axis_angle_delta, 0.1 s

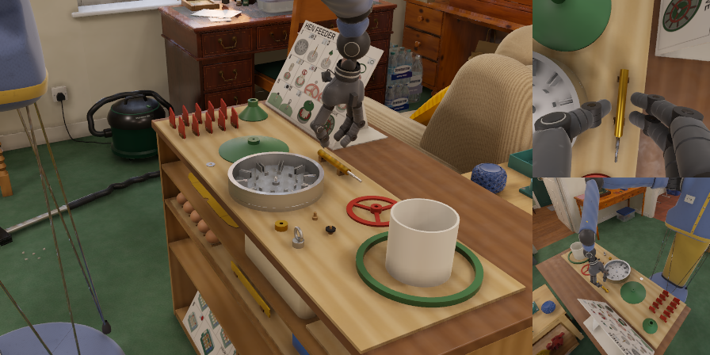R 826 -229 91, -2 21 -98, 100 5 -1, 26, tips 0 -26 176, 15 23 177, -15 23 177. Base. Camera 65 -1439 706, 38 81 -46, 90 -43 -1

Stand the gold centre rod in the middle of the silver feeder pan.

position: 0.5 -0.7 -1.5; rotation: 0.14 -0.29 -0.95 2.1; gripper: 2.8; thumb: 0.0 0.0 0.0; index: 0.0 0.2 0.0; middle: 0.0 0.2 0.0
base: 0.0 0.0 0.0
